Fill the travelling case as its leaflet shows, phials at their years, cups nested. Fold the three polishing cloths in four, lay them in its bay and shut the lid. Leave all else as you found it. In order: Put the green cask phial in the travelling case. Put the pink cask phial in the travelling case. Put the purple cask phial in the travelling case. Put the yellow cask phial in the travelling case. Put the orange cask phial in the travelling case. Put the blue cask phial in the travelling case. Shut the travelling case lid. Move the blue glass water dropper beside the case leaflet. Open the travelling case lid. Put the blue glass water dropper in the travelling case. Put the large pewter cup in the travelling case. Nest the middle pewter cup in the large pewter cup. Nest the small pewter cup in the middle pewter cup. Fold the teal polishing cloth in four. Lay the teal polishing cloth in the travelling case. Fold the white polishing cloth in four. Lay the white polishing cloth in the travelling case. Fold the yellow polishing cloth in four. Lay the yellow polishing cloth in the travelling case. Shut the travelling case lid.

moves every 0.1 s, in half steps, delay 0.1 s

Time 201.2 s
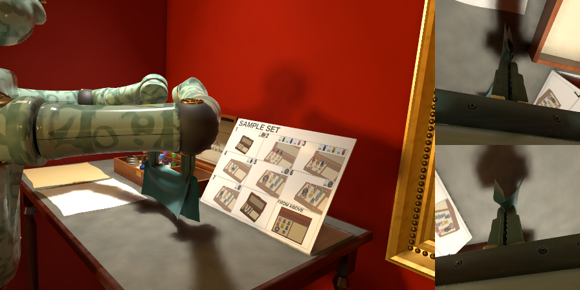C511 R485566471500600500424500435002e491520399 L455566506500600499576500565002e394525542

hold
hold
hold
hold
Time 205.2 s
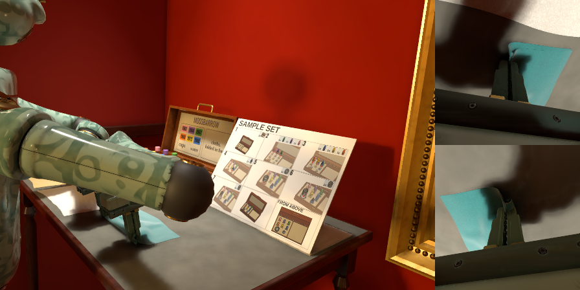C511 R457596447514598512425518436002e490542381 L427597482513598511575482563003e388548541

R497502495496500502500 L494498498499500502500
R492498493496500505523 L491494495496500505522
R489492491496500505500 L489492491495500506500
R486492488495500506510 L486494488495500506510
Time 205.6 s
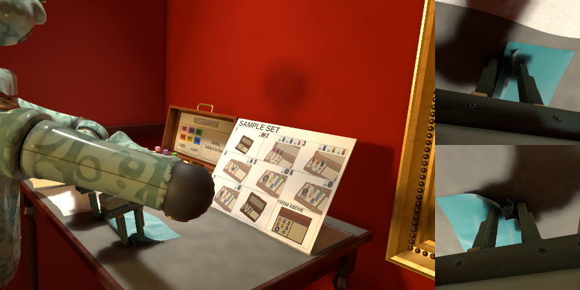C511 R456596446512599510425515436030e490542381 L426596481512599510576485564030e388549541

R486492488493500508500 L486492488495500506500
R488490489493500508500e498504499 L488488489495500506504
R492486493 L492478493495504506500
R495482496497500503505 L497466497496508505506
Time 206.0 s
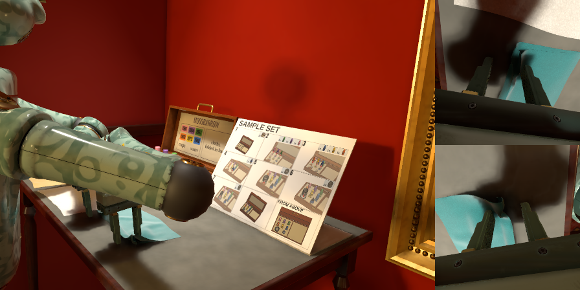C511 R453594444507600506424509436040e490542381 L423594479507600506576491564044e388549541

R500474497 L500456500499512504500
R503470497497500503505 L504450498499518504500
R505466494497500503500 L510460498499524504500
R508466491497500503500 L515474498499528504500
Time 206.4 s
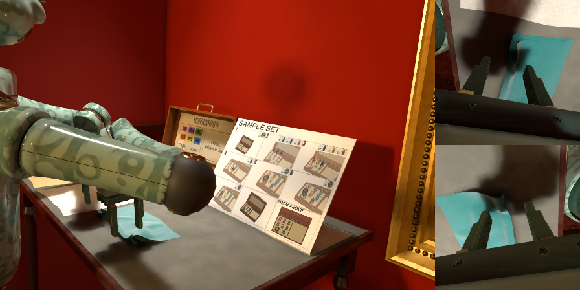C511 R454588443505600504424506435050e491538380 L424584479504600503585495553050e391542541

R516470485 L518484497499532502500
R524478479499500502500 L518488495499532502500
R528486471 L518488497499532502500
R531488468499500502500 L518488497500532500500
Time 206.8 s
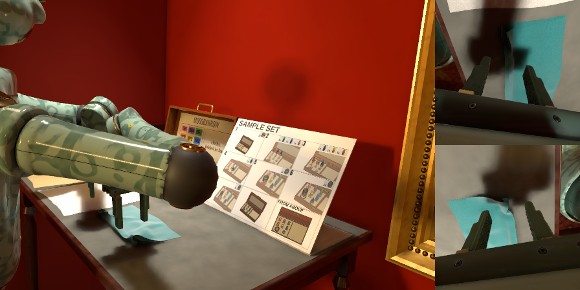C511 R458583439503600503424505435050e492535376 L428581478503600502594497534050e393538541

R532488470497500500500 L518488497500532500500
R532490470496500502500 L520486496500532503500
R532490470 L520486496500532503500
R532490470 L518488497500532500500
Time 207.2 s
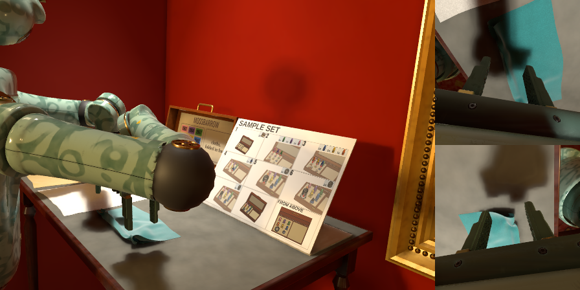C511 R465581433502600502424503435050e490532366 L432579478502600501599498510050e395534540

R532490470499500502500 L518488497500532500500
R532488470 L518488497499530502500
R531488471 L518488497499530502500
R527490473499500502500 L515488498500528500500
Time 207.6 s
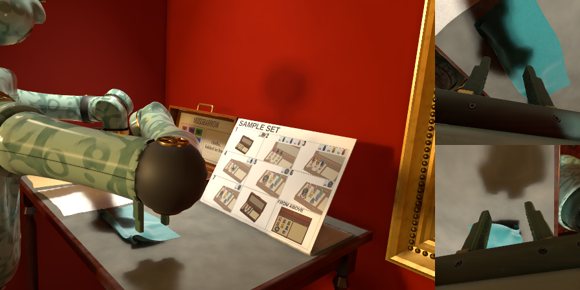C511 R472578426501600501424502435050e488529356 L436576477501600500599499487050e397530538

R524492476 L513490498500524500500
R520494480 L511492496500520500500
R516494485497502500500 L510494498500516500500
R511496491 L506494500500510500500
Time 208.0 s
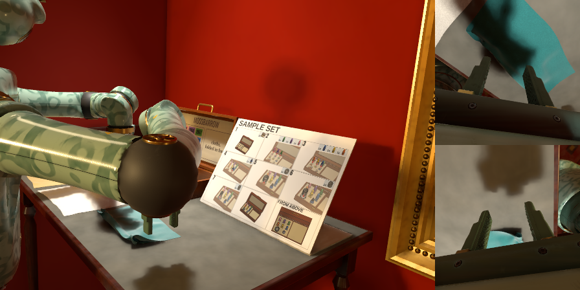C511 R477577421500600500424500435050e485527349 L440575477500600500595500468050e399526537

R505498494 L502496501500504500500
L500498500500502500500
hold
hold
L501504498500504500500
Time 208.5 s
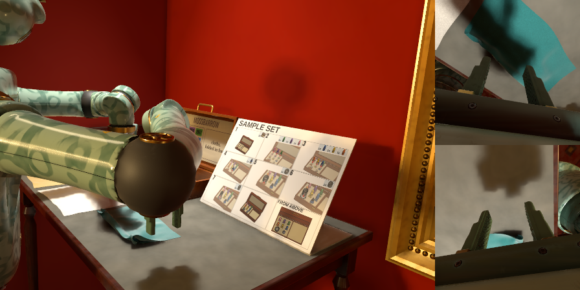C511 R478577420500600500423500436050e485527348 L440574477500600500594500466050e400526537

L505508497500510500500
L511514494500516500500
L514518493500520500500
L518522492500526500500
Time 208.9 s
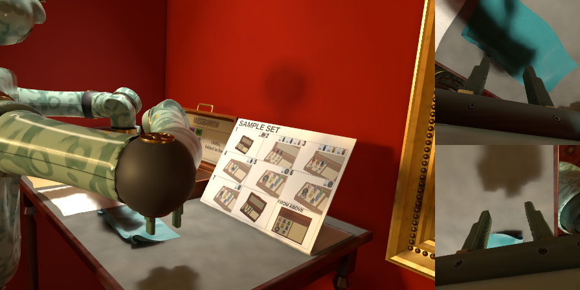C511 R478577420500600500423500436050e485527348 L441576476500600500591500459050e400526536

L518524492501528498500
L518526492501528498500e512514486
L519526490500530500500
L521526492500530500500
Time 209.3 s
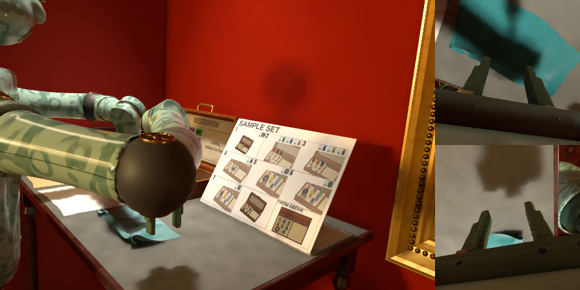C511 R478577420500600500423500436050e485527348 L446582474500600500580500440050e404529532

L521526492498528499500
L517528493500524497500
L511532494501518498500
L505536497
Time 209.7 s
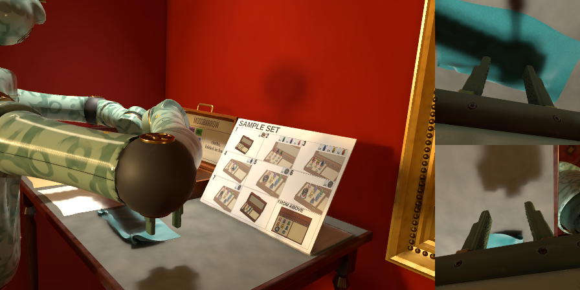C511 R478577420500600500423500436050e485527348 L450588473500600500567500426050e405530530

L501538498500502500500
L500530500
L500520500
L500514500
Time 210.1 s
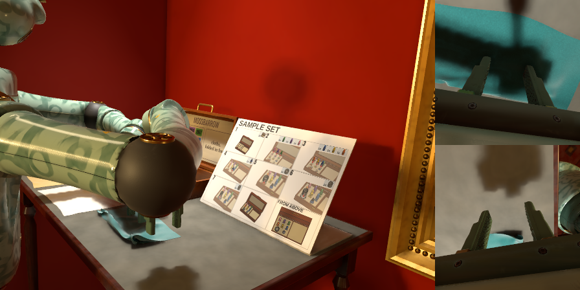C511 R478577420500600500423500436050e485527348 L451595472500600500564500424050e406534529

L498510499
L498508499
L499506502
hold
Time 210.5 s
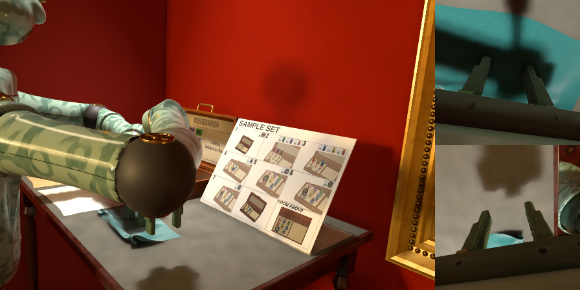C511 R478577420500600500423500436050e485527348 L451598472500600500565500424050e406536528

L498500499
hold
hold
hold
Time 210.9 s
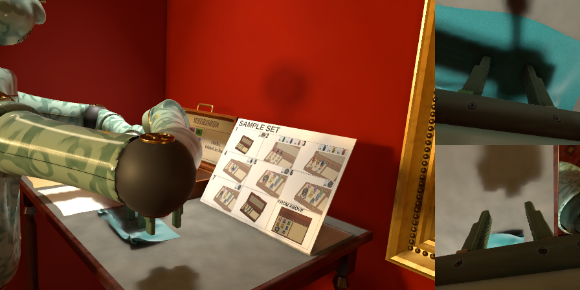C511 R478577420500600500423500436050e485527348 L451598472500600500565500424050e406536528

L500502500
L500504500
hold
L500504500
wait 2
L500504500498500499495
hold
L500504500500500500500
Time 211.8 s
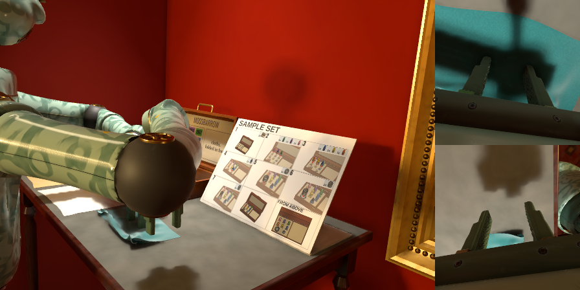C511 R478577420500600500423500436050e485527348 L451598472500600500565500424045e405536529

hold
L500504500500500500494
hold
hold
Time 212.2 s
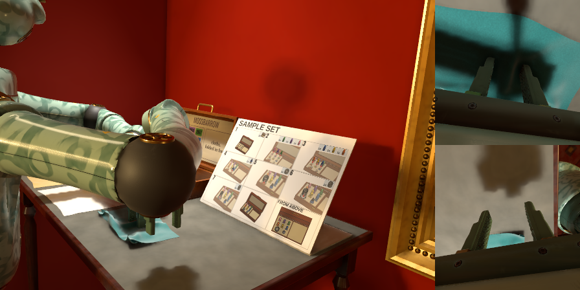C511 R478577420500600500423500436050e485527348 L451598472500600500565500424039e406536528

hold
L497504500500500500495
hold
hold
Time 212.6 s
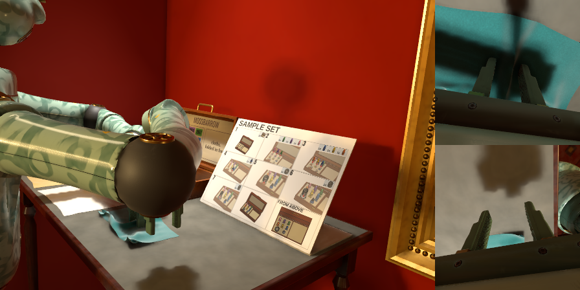C511 R478577420500600500423500436050e485527348 L451598472500600500564500424034e406536528

hold
L500504500500500500495
hold
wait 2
L499504502500500500495
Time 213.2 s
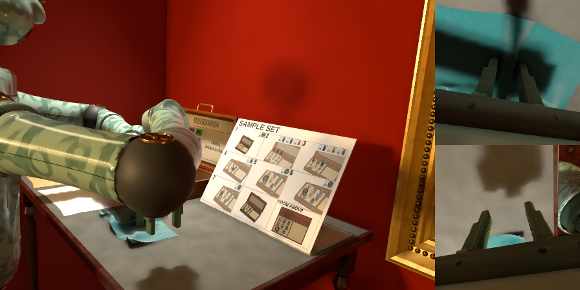C511 R478577420500600500423500436050e485527348 L451598472500600500564500423030e406536528

hold
hold
hold
L500504500500500500495
hold
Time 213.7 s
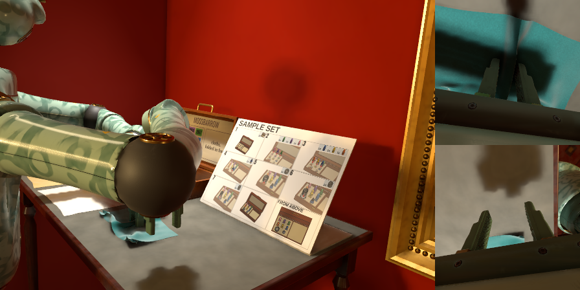C511 R478577420500600500423500436050e485527348 L451598472500600500564500423020e406536528

hold
hold
L498504499500500500494
hold
hold
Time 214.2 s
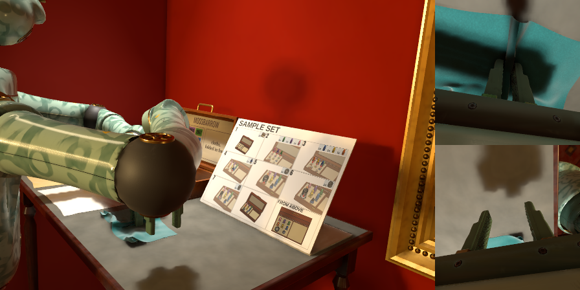C511 R478577420500600500423500436050e485527348 L451598472500600500564500423014e406536528

hold
L499504502500500500493
L499504502500500500493
L500504500500500500495
L500504500500500500495
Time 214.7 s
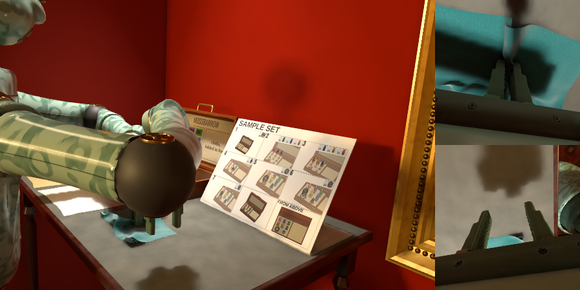C511 R478577420500600500423500436050e485527348 L451598472500600500564500423010e406536528

hold
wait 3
L497494500
L497482500
L500468500
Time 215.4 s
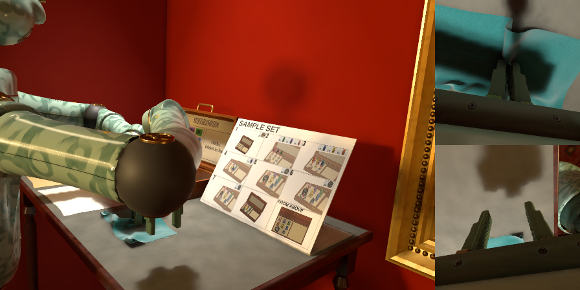C511 R478577420500600500423500436050e485527348 L450597472500600500564500423007e406535529

L500456500
L498448499
L498442499
L499438502
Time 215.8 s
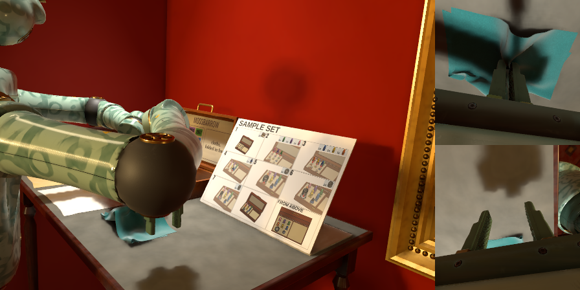C511 R478577420500600500423500436050e485527348 L451586472500600500564500423007e406528529

L499438502
L500438503500496500500
L500438506500494500500
L501440511499490502500
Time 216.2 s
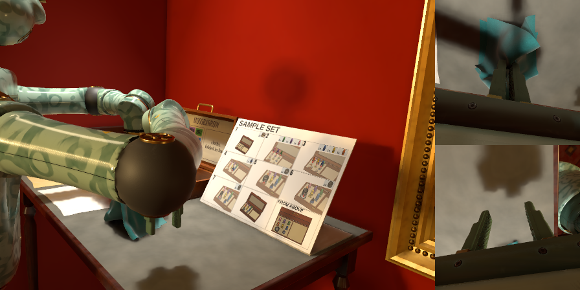C511 R478577420500600500423500436050e485527348 L451574473500600500566500425007e406522530

L501442514499486502500
L502446515500484500500
L503452518500484500500
L500460521500482500500
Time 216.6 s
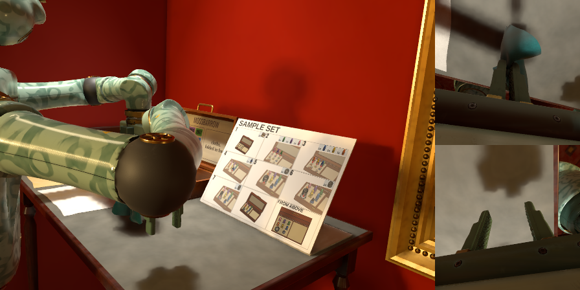C511 R478577420500600500423500436050e485527348 L451563476500600500573500432007e405515531

L499466523500480500500
L499474523500480500500
L500478524500480500500
L500480524500478500500
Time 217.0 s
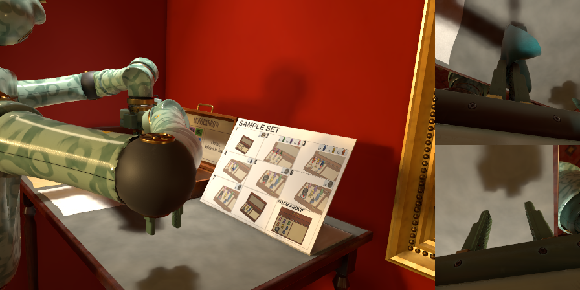C511 R478577420500600500423500436050e485527348 L451556481500600500582500443007e402510533

L499480526500478500500
L499482526502480501500
L499482523502482501500
L500484518500484500500
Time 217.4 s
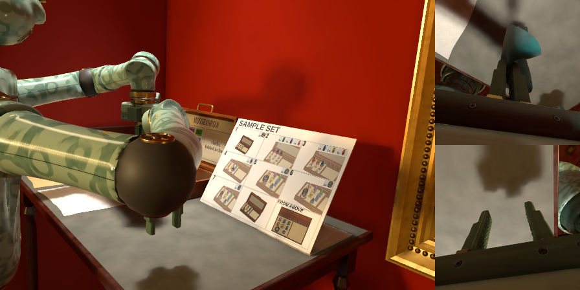C511 R478577420500600500423500436050e485527348 L452552486500600500590500457003e399508535

L500488516500486500500
L499490513500490500500
L499492507500494500500
L499496504500496500500
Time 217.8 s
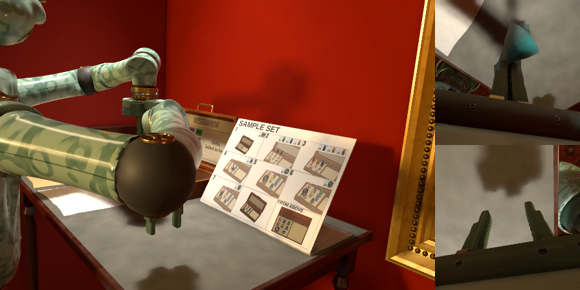C511 R478577420500600500423500436050e485527348 L452549490500600500594500465003e398507536

L499498502
hold
hold
hold
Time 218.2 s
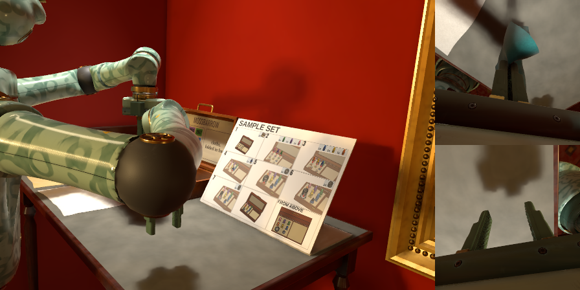C511 R478577420500600500423500436050e485527348 L452549490500600500594500466003e397507536

hold
hold
hold
hold
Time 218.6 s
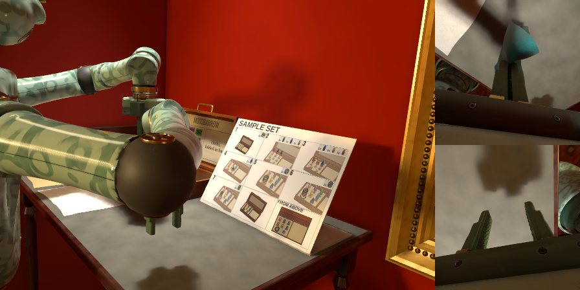C511 R478577420500600500423500436050e485527348 L452549490500600500594500466003e398507536

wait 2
L501498508501496498500e500510503
L503498518501490498500e493506508
L505500531500484497500e487502512
L505498539500480497500e484504515
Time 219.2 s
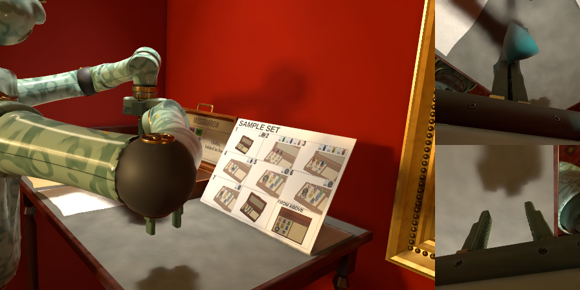C511 R478577420500600500423500436050e485527348 L452549493501600500596500471003e397508537

L506498548501474498500
L509498553503472497500
L509498556501470496500
L506498556501470496500
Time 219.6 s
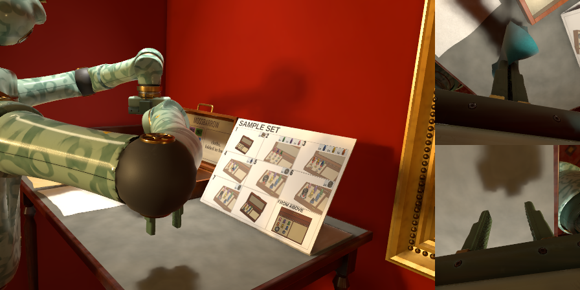C511 R478577420500600500423500436050e485527348 L455549505503600501600497493003e392508541

L508498555503472497500
L509496556503470497500
L509496556501470496500
L508498558501470496500
